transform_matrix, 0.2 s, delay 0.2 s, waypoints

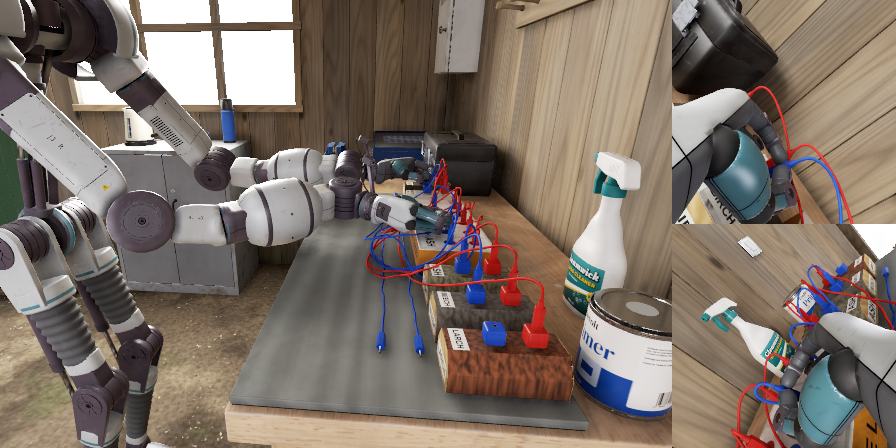R 913 -41 98, 98 12 -18, 12 -99 1, 0, tips 24 47 133, 27 71 137, 9 56 79. L 917 285 115, 77 -61 -16, -62 -78 0, 0, tips 25 -47 134, 28 -71 136, 9 -56 79. Base. Camera 741 -882 377, -9 94 -33, 100 9 0
right matrix: 0.175 0.124 0.977 0.913 0.029 -0.992 0.120 -0.041 0.984 0.007 -0.177 0.098; gripper: 0.000; thumb: 0.024 0.047 0.133; index: 0.027 0.071 0.137; middle: 0.009 0.056 0.079
left matrix: 0.129 -0.620 0.774 0.917 -0.101 -0.784 -0.612 0.285 0.987 0.001 -0.163 0.115; gripper: 0.000; thumb: 0.025 -0.047 0.134; index: 0.028 -0.071 0.136; middle: 0.009 -0.056 0.079
base: 0.000 0.000 0.000

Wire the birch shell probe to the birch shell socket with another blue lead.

right matrix: 0.284 0.130 0.950 0.903 0.039 -0.991 0.124 -0.045 0.958 0.002 -0.287 0.094; thumb: 0.028 0.069 0.119; index: 0.032 0.047 0.120
left matrix: 0.141 -0.622 0.770 0.910 -0.106 -0.783 -0.613 0.292 0.984 0.005 -0.176 0.111; thumb: 0.028 -0.069 0.121; index: 0.032 -0.049 0.121; middle: 0.009 -0.056 0.078
